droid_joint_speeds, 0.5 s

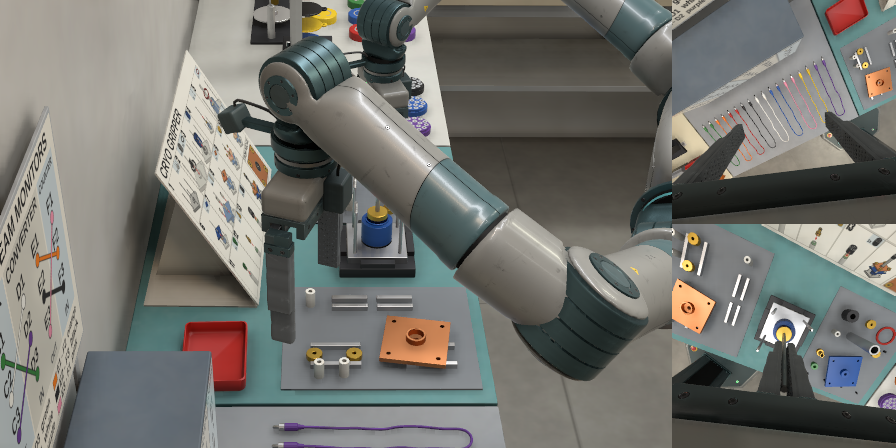R joints 117 24 -111 103 -67 77 36, 569 -80 974, 0 0 -100, 58 -81 0, 8. L joints 162 64 -134 87 -65 116 -163, 451 560 1212, 0 0 -100, 0 -100 0, 128. Torso joints 609. Base. Camera 105 1450 1979, 27 -77 -58, -94 -34 1

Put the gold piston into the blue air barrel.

[-0.02, 0.01, -0.01, 0.02, -0.03, -0.02, 0.01, 1.00, 0.00, 0.00, 0.00, 0.00, 0.00, 0.00, 0.00, 0.00, 0.000, 0.000, 0.000, 0.000]
